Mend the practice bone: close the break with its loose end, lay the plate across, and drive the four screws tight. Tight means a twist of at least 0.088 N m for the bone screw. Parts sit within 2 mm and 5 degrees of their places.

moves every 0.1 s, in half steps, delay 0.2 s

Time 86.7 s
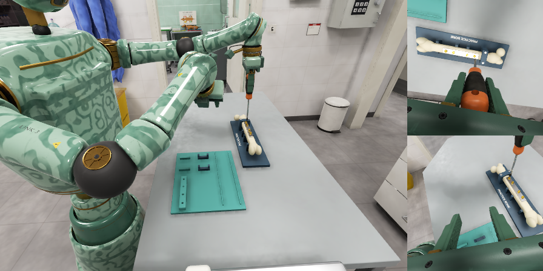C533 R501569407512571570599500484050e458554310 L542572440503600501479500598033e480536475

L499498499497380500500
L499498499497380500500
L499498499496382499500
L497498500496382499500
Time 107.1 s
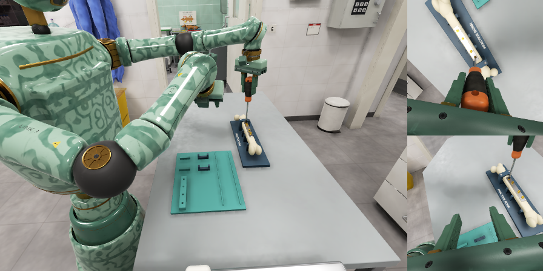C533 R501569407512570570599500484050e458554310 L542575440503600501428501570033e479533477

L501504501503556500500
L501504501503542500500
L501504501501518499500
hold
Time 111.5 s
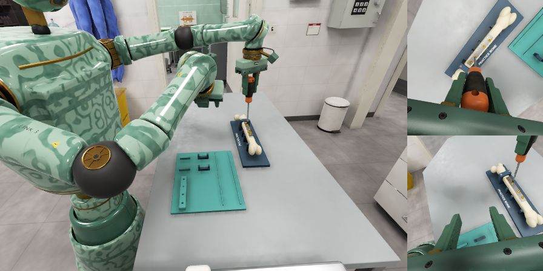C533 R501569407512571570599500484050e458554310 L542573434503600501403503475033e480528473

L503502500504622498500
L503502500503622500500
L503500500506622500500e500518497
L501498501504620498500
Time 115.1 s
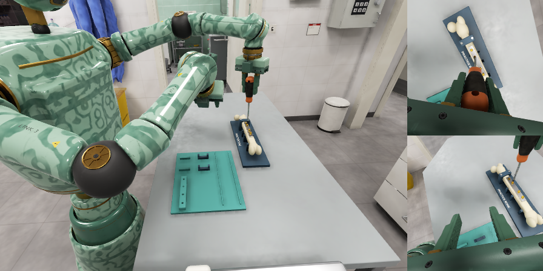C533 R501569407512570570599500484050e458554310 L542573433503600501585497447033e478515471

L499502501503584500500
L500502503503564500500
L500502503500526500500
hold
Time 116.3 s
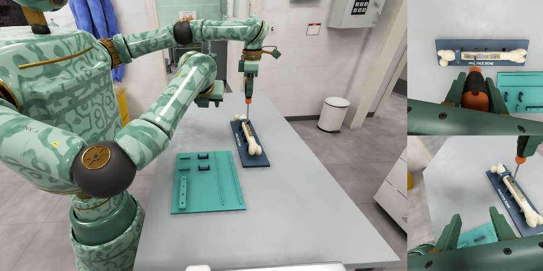C533 R501569407512570570599500484050e458554310 L541574433503600502459503409033e479523473

L502502504504622501500
L503500503504622501500e503520500
L503500503504622501500
L501500501506622500500
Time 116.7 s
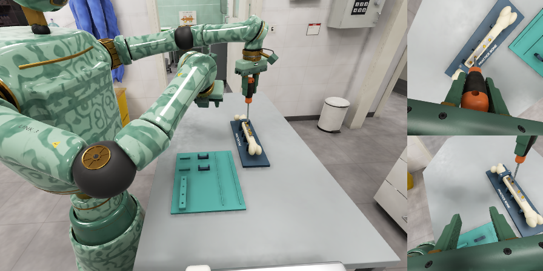C533 R501569407512571570599500484050e458554310 L542574434503600502403503476033e480528473

L501500501504620498500
L503500503503620500500
L504500501504620501500
L503500500506622500500e501516496
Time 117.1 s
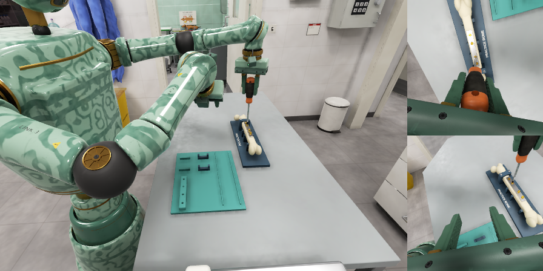C533 R501569407512570570599500484050e458554310 L542574434503600501420502560033e480533473

L503500500506620500500
L500500500504622498500
L500498500504622498500
L501498499506620500500
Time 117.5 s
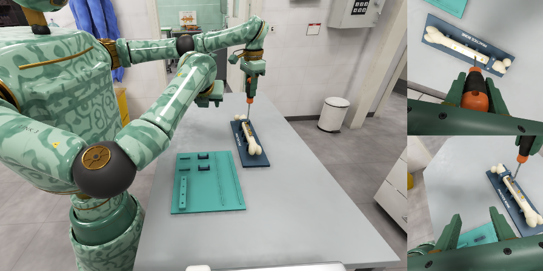C533 R501569407512570570599500484050e458554310 L542574433503600501498499600033e481536471

L501498499507612498500
L501492501504566498500
L502484504501508496500
L500486503498446496500
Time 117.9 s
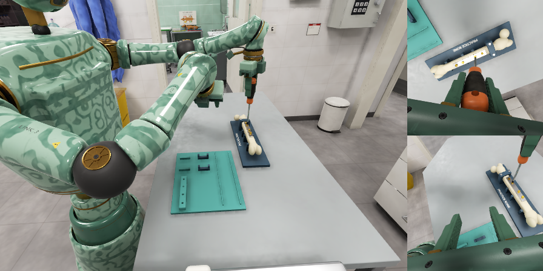C533 R501569407512570570599500484050e458554310 L542574433503600500565498576033e481540469

L497494500497404497500
L497496500496384499500
L499498501496380499500
L499498501496382499500
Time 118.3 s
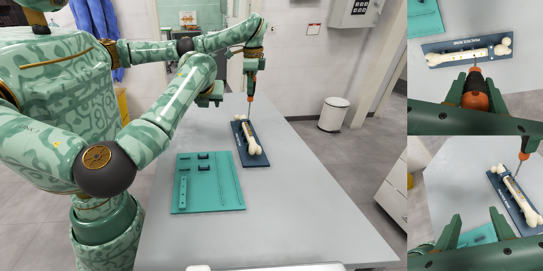C533 R501569407512570570599500484050e458554310 L543572433505600502511498599033e481536471

L496498502496382499500
L496498502496380499500
L496498502497380497500
L496500502497382497500
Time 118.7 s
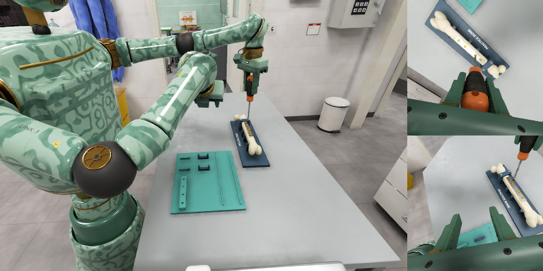C533 R501569407512570570599500484050e458554310 L542572434504600502430501572033e480531472

L497498500496382499500
L497498500496380499500
L496498499496380499500
L496498499496380499500
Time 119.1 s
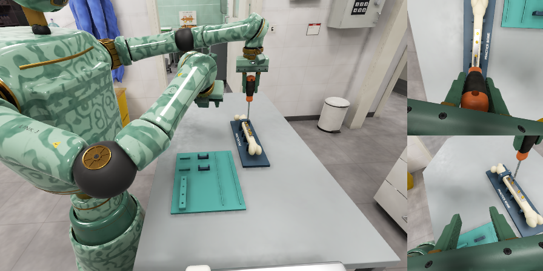C533 R501569407512571570599500484050e458554310 L542572434503600503400503492033e480527472

L496498499497380497500e493470502
L497498497497382497500
L497498497496382499500
L497500497496382499500
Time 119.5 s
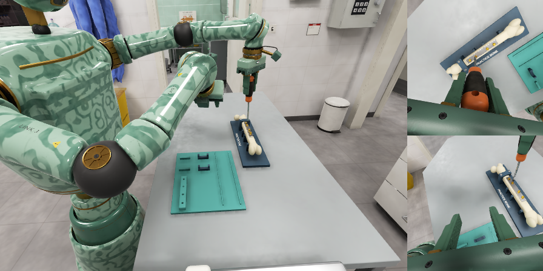C533 R501569407512570570599500484050e458554310 L542572434503600502444504418033e479522472

L497498497496382499500
L497498497496380499500
L500498497497382497500
L500500497497380497500
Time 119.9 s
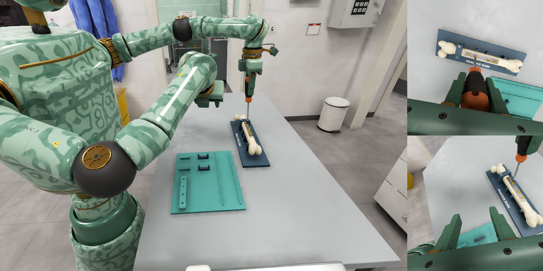C533 R501569407512571570599500484050e458554310 L542572433502600501528500404033e478518472

L501502499496390499500
L500506500497432500500
L499508501500484500500
L497506500503546500500
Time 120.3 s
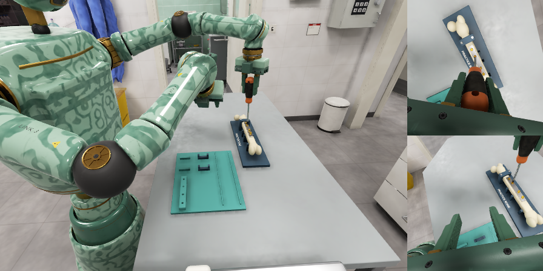C533 R501569407512571570599500484050e458554310 L542573433503600500585498447033e478515471

L497502500503584500500
L499502501501566501500
L499502501500528500500
hold
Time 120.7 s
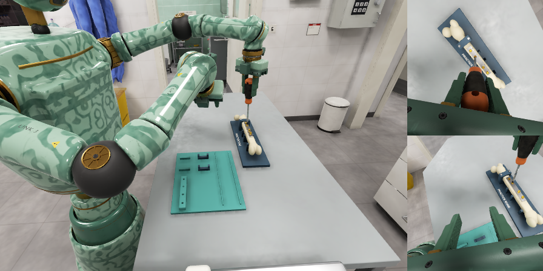C533 R501569407512570570599500484050e458554310 L542574433503600501558499418033e478518472

hold
L500502500501550501500
L499502501504600501500
L499502501504620501500
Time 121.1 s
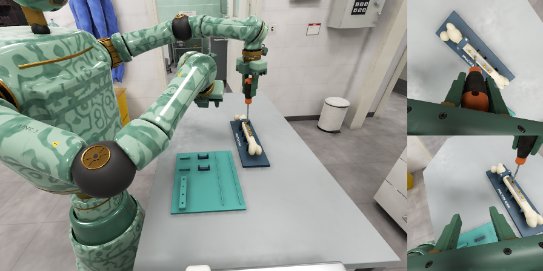C533 R501569407512570570599500484050e458554310 L542574433503600501544500410033e478518472

L499502504504620501500
L502502504503622503500
L502500504503622503500
L500500503504624501500
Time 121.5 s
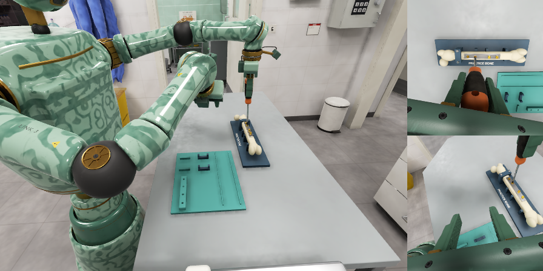C533 R501569407512570570599500484050e458554310 L541574433502600502459503409033e479524473

L500500503503622500500
L503500503504622501500
L503500503504620501500
L504500501506622500500e501516499
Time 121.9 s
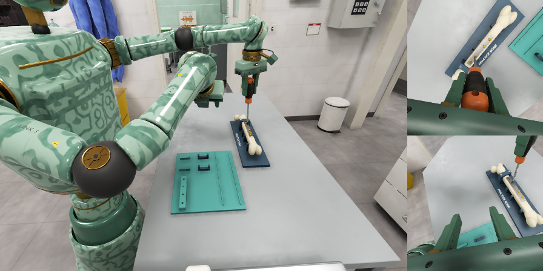C533 R501569407512571570599500484050e458554310 L542574434503600502403503476033e480529473

L501500501504622498500
L503500500504620498500
L503500500506620500500
L503500500506620500500
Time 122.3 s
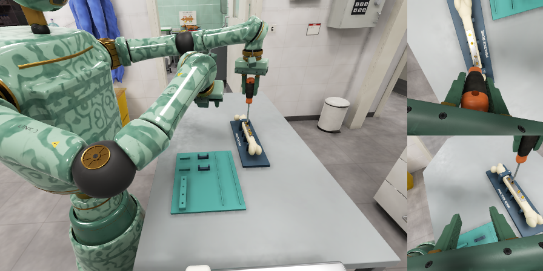C533 R501569407512571570599500484050e458554310 L542574434504600502421502561033e480533472

L503498500506620500500
L503498500506620500500
L503498500506620500500
L500498500506620500500
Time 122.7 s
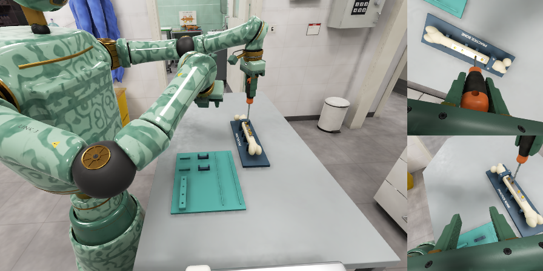C533 R501569407512571570599500484050e458554310 L542574433504600501498499600033e481538470

L500498500504612498500
L501492501504566498500
L501484501503508497500
L500486500501448496500
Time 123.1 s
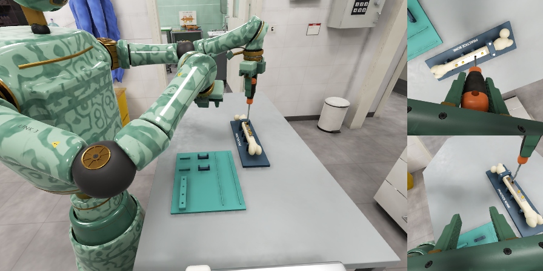C533 R501569407512571570599500484050e458554310 L542574433503600500565498576033e481541469

L499494501497402497500
L497498503494384497500
L497498503494380497500
L497498503494382497500
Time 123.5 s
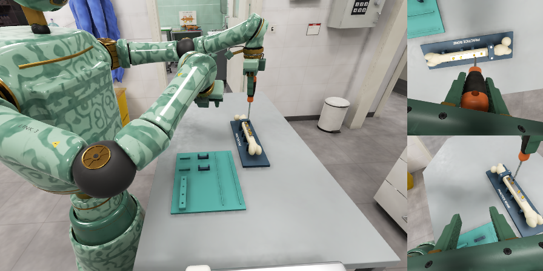C533 R501569407512570570599500484050e458554310 L543572433505600502511498599033e481537470

L497498500496382499500
L496498499496380499500
L497498500496380499500
L496498502496382499500
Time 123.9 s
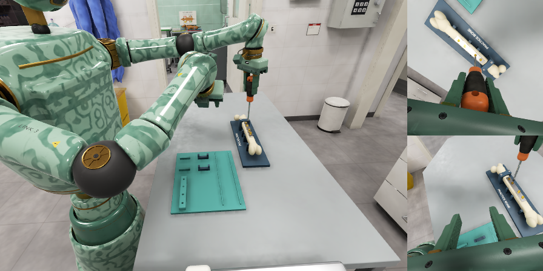C533 R501569407512570570599500484050e458554310 L542572434504600503431501572033e480533472

L496498502496382499500
L494498500497380497500
L494498500497380497500
L496498499496380499500
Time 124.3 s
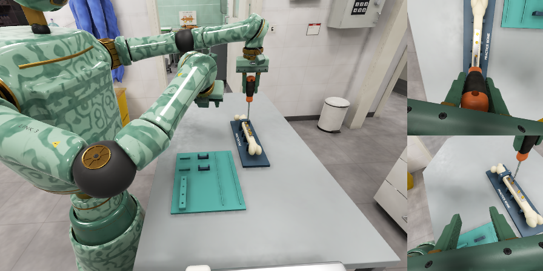C533 R501569407512571570599500484050e458554310 L542572434503600503400504492033e480528473

L497498497496380499500
L497500497496382499500e496472499
L497498497496380499500
L497496497497380497500
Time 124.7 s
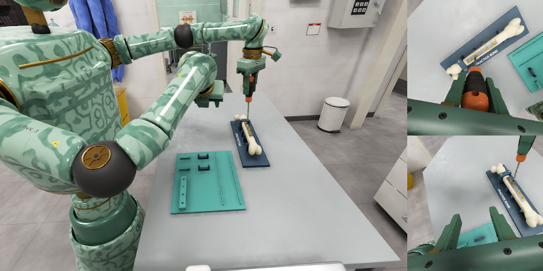C533 R501570407512571570599500484050e458554310 L542573433502600502443503418033e479523472

L497498497497380497500
L500498497496380499500
L500500497496380499500
L500500497497380497500
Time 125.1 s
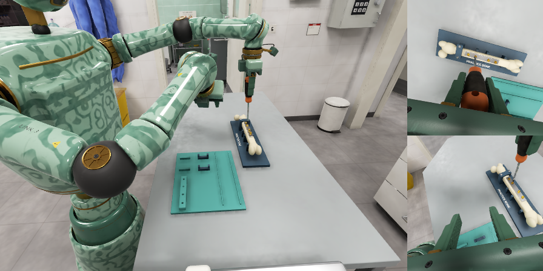C533 R501569407512571570599500484050e458554310 L542572433502600501528501404033e478519472

L499502499497392497500
L499504499499434499500
L499510499500484500500
L499508501500546500500e502508504
